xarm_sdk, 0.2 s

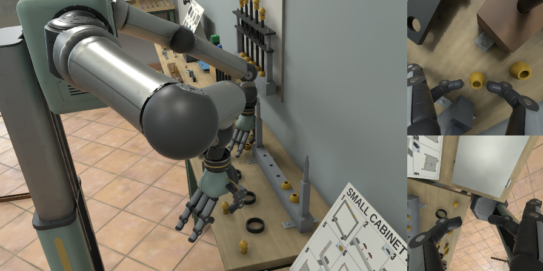R 315 -296 999, 0 0 -100, -93 -37 0, 44, tips 0 -32 129, 23 96 135, 0 30 131, -23 102 129. L 567 338 793, -4 -3 -100, 79 61 -5, 39, tips 0 29 129, 23 -98 133, 0 -28 131, -23 -98 133. Base. Camera 178 -1009 1618, 14 87 -48, 98 -20 -8
right.set_servo_cartesian([315.4, -295.5, 998.9, 180.0, 0.2, -68.2])
right.set_gripper_position(294)
right.move_thumb(0.0, -31.8, 129.0)
right.move_index(23.0, 96.3, 134.6)
right.move_middle(0.0, 29.5, 130.9)
right.move_ring(-23.0, 102.2, 129.3)
left.set_servo_cartesian([567.5, 337.9, 793.5, -177.0, -0.1, 127.4])
left.set_gripper_position(261)
left.move_thumb(0.0, 28.9, 129.3)
left.move_index(23.0, -98.1, 133.1)
left.move_middle(0.0, -27.6, 130.7)
left.move_ring(-23.0, -98.1, 133.1)
base.move(0.0, 0.0, 0.0)

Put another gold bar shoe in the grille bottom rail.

right.set_servo_cartesian([315.6, -295.7, 998.8, 180.0, 0.2, -68.2])
right.set_gripper_position(297)
right.move_thumb(0.0, -32.0, 129.5)
right.move_index(23.0, 100.3, 130.7)
right.move_middle(0.0, 30.1, 130.7)
right.move_ring(-23.0, 101.8, 129.9)
left.set_servo_cartesian([568.8, 337.7, 780.0, -177.1, -0.1, 127.4])
left.set_gripper_position(205)
left.move_thumb(0.0, 24.4, 129.3)
left.move_index(23.0, -102.5, 128.8)
left.move_middle(0.0, -22.6, 130.7)
left.move_ring(-23.0, -102.5, 128.8)
base.move(0.2, -0.1, 0.0)
